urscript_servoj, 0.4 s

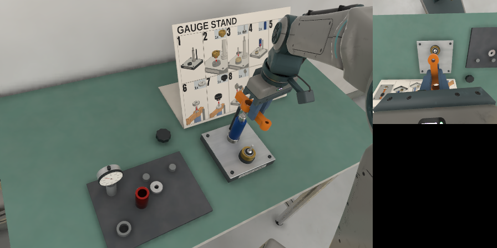R joints 2 16 -51 112 15 58 142, 356 -305 1035, 1 -1 -100, 38 93 -1, 15. Torso joints 501. Base. Camera 280 222 1537, 28 -58 -77, -80 -58 15
servoj([0.0322, 0.2795, -0.8948, 1.9595, 0.2577, 1.0070, 2.4834])
rq_move(220)
set_torso([0.501])
set_base([0.000, 0.000, 0.0000])

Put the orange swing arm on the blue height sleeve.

servoj([0.0590, 0.3209, -0.8728, 1.9920, 0.3031, 0.9480, 2.4441])
rq_move(254)
set_base([0.000, 0.000, 0.0001])
